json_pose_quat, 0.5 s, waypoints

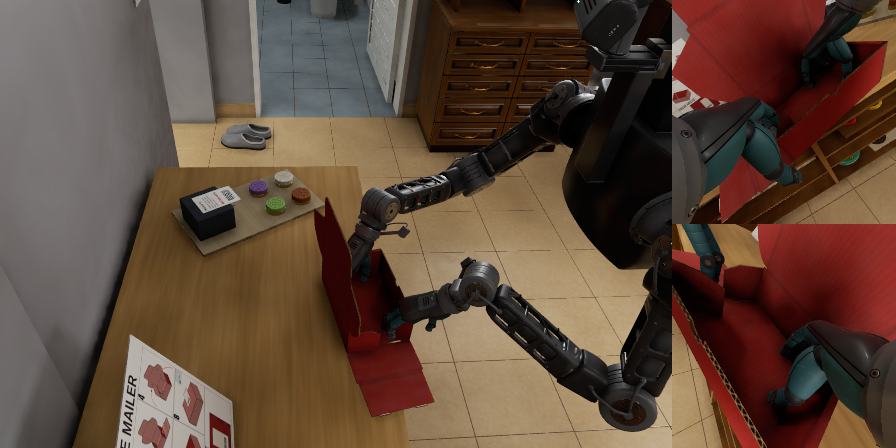R 560 -64 16, -4 6 -100, 77 64 1, 62, tips 15 8 124, 24 85 125, 6 84 124, -10 40 66. L 444 93 50, 2 -11 -99, -100 9 -3, 70, tips 15 -4 125, 21 -88 125, 4 -90 126, -13 -90 121. Base. Camera 719 830 1017, -9 -75 -66, -100 8 5
{"right": {"position": [0.560, -0.064, 0.016], "rotation": [0.030, -0.426, -0.904, -0.021], "gripper": 0.062, "thumb": [0.015, 0.008, 0.124], "index": [0.024, 0.085, 0.125], "middle": [0.006, 0.084, 0.124], "ring": [-0.010, 0.040, 0.066]}, "left": {"position": [0.444, 0.093, 0.050], "rotation": [0.029, 0.672, -0.739, 0.046], "gripper": 0.070, "thumb": [0.015, -0.004, 0.125], "index": [0.021, -0.088, 0.125], "middle": [0.004, -0.090, 0.126], "ring": [-0.013, -0.090, 0.121]}, "base": [0.000, 0.000, 0.000]}

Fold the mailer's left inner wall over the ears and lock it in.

{"right": {"position": [0.554, -0.065, -0.008], "rotation": [0.045, -0.429, -0.902, -0.008], "thumb": [0.016, 0.018, 0.125], "index": [0.024, 0.085, 0.126], "middle": [0.004, 0.104, 0.127], "ring": [-0.010, 0.040, 0.067]}, "left": {"position": [0.431, 0.174, 0.050], "rotation": [-0.129, 0.747, -0.641, 0.121], "thumb": [0.015, -0.005, 0.125], "index": [0.021, -0.089, 0.125], "ring": [-0.013, -0.089, 0.122]}}
